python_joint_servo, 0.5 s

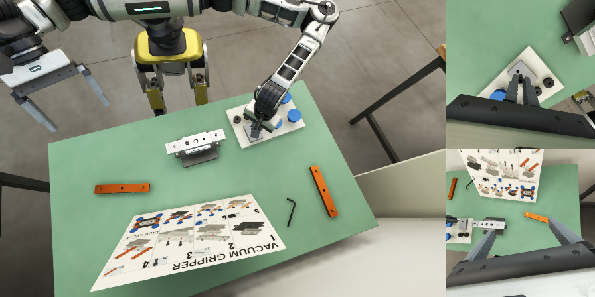R joints 88 48 -48 121 -97 101 44, 429 -155 348, 52 24 -82, 42 -91 0, 110. L joints 84 67 -91 111 -95 84 0, 404 304 92, 1 0 -100, -69 -72 0, 12. Torso joints 411. Base. Camera 690 119 762, -32 8 -94, 13 99 4
right.servo_j([1.532, 0.831, -0.841, 2.117, -1.684, 1.764, 0.768])
right.gripper.move(0.110)
left.servo_j([1.467, 1.174, -1.596, 1.938, -1.657, 1.468, 0.005])
left.gripper.move(0.012)
torso.move(0.411)
base.move(0.000, 0.000, 0.000)

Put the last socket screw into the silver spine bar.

left.servo_j([1.535, 1.005, -1.516, 1.958, -1.580, 1.601, 0.794])
left.gripper.move(0.000)
